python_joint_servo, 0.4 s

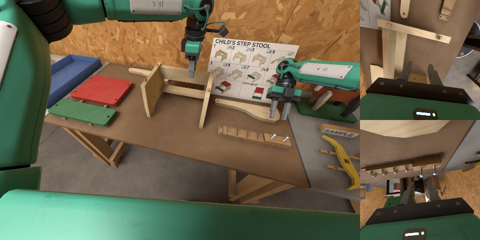R joints 105 46 -128 74 -44 112 -149, 527 -393 110, -77 17 -62, -20 -98 -3, 37. L joints 117 9 -110 76 -60 84 -39, 631 -16 247, 0 1 -100, -99 15 0, 44. Torso joints 602. Base. Camera 133 3 538, 63 4 -78, 6 -100 0
right.servo_j([1.838, 0.808, -2.239, 1.286, -0.766, 1.953, -2.609])
right.gripper.move(0.037)
left.servo_j([2.050, 0.161, -1.917, 1.323, -1.050, 1.460, -0.677])
left.gripper.move(0.044)
torso.move(0.602)
base.move(0.000, 0.000, 0.000)

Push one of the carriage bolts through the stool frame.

right.servo_j([1.805, 0.786, -2.249, 1.243, -0.750, 2.001, -2.610])
left.servo_j([2.050, 0.161, -1.917, 1.322, -1.049, 1.461, -0.678])
